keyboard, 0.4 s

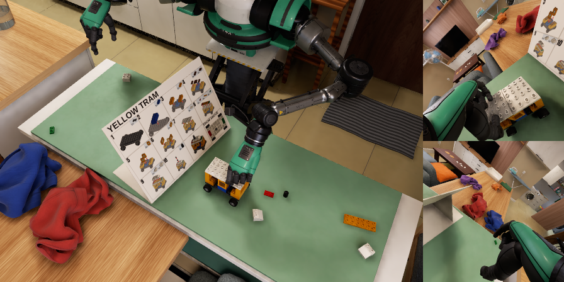R -345 683 941, 0 100 0, -52 0 -85, 47, tips 15 4 124, 15 89 125, 6 43 74, -10 40 66, -21 39 59. L 81 906 577, 0 100 0, 53 0 85, 20, tips 17 -22 106, 17 -69 107, 6 -43 74, -10 -40 66, -21 -39 59. Base. Camera 1017, 0 78 62, 100 0 0

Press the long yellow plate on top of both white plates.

R> x1 L> f11 k1 j1 x10 thumb 1 -6 -1 index 0 4 -2 middle 0 0 -2 ring 0 0 -2 little 1 0 -2
